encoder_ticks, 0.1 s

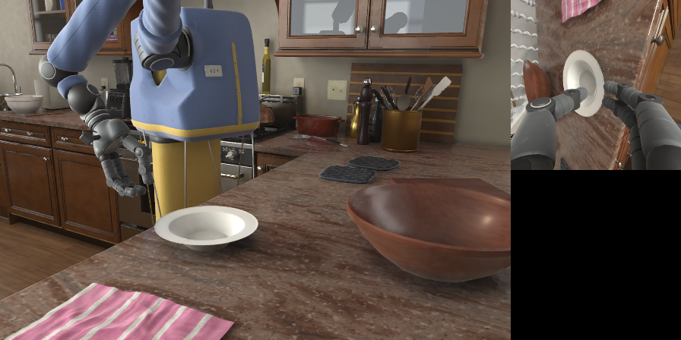R joints 121 18 120 132 84 -15 -81, 558 -550 133, 66 21 -72, -65 -33 -69, 25, tips 0 -25 177, 15 22 178, -15 22 178. Torso joints 767. Camera 1486 -970 425, -74 62 -25, 64 77 1
3426,2248,3408,3548,3002,1879,1121,25,0,-25,177,15,22,178,-15,22,178,767

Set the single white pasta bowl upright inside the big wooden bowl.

3439,2338,3453,3528,3002,1941,1059,25,0,-25,177,15,23,178,-15,23,178,769
